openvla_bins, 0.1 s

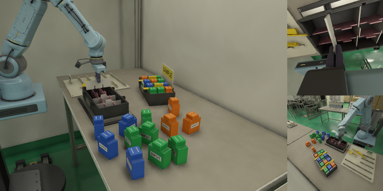R -235 -81 1043, -1 93 37, 48 33 -81, 2. Base. Camera 441, 1 -93 -38

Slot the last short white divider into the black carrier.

128 130 129 128 128 128 0 128 128 128
